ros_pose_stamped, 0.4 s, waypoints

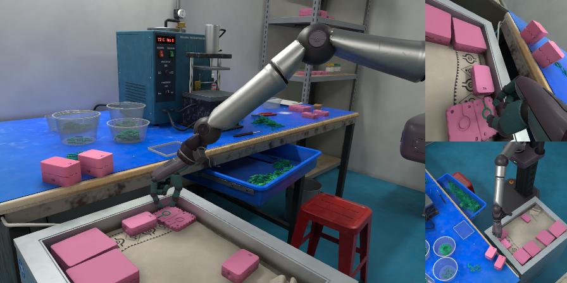R 613 444 48, 0 0 -100, 60 80 0, 9, tips 15 29 124, 15 64 125, 6 44 75, -10 40 66, -21 39 59. Camera -39 904 466, 69 -67 -28, -69 -72 4
pose: {position: {x: 0.6131, y: 0.4436, z: 0.0483}, orientation: {x: 0.314, y: 0.949, z: -0.002, w: 0.000}}
gripper: {position: 0.0094}
thumb: {thumb_x: 0.0147, thumb_y: 0.0293, thumb_z: 0.1241}
index: {index_x: 0.0154, index_y: 0.0636, index_z: 0.1252}
middle: {middle_x: 0.0061, middle_y: 0.0438, middle_z: 0.0745}
ring: {ring_x: -0.0100, ring_y: 0.0405, ring_z: 0.0659}
little: {little_x: -0.0210, little_y: 0.0395, little_z: 0.0595}

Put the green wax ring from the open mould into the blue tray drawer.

pose: {position: {x: 0.6125, y: 0.4428, z: 0.0273}, orientation: {x: 0.314, y: 0.949, z: -0.002, w: 0.001}}
index: {index_x: 0.0148, index_y: 0.0642, index_z: 0.1249}
middle: {middle_x: 0.0060, middle_y: 0.0437, middle_z: 0.0745}
little: {little_x: -0.0207, little_y: 0.0395, little_z: 0.0596}
